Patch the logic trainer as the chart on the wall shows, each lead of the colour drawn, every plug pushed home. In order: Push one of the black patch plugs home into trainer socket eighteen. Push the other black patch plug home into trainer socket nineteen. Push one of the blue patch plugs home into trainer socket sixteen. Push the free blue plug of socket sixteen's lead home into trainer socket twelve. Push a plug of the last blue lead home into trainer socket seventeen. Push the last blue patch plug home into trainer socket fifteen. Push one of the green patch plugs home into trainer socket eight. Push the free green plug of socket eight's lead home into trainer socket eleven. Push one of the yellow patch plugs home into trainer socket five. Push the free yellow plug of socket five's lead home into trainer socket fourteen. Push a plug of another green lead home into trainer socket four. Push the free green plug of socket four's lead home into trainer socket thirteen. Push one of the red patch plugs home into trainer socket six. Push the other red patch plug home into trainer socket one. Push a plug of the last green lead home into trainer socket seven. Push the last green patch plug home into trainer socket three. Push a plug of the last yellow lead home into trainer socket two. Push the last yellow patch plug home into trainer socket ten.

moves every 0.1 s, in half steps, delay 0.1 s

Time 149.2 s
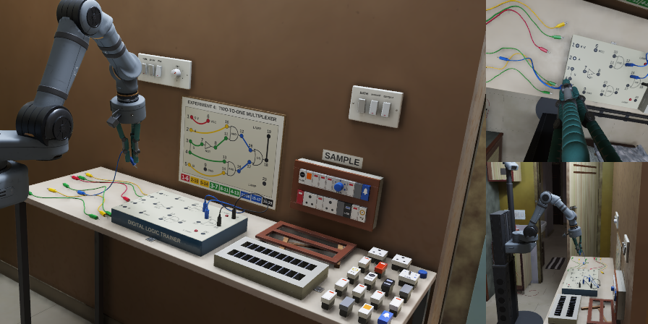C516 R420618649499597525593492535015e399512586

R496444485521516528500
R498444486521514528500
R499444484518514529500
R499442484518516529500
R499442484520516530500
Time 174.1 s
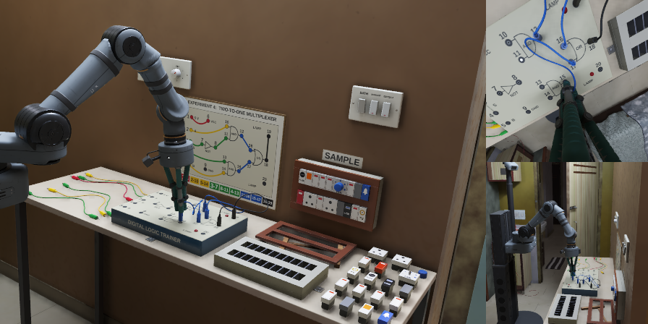C516 R464646614512599499595488470006e426529589

hold
hold
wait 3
R500502500
R500504500
R500510500
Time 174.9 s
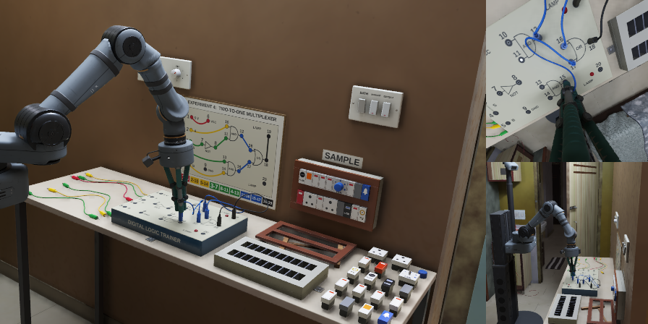C516 R464646614512599499595488470005e426529589

R500516500
R500524500
R500530500
R500534500
R500532500
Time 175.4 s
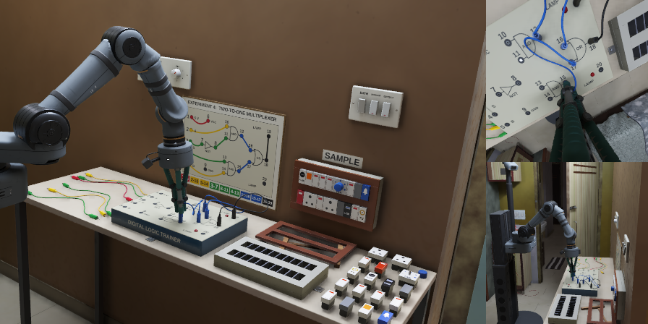C516 R464648614513599500595488470005e426530590

R500538500
R501544498
R501546498498500503500
hold
R501540498
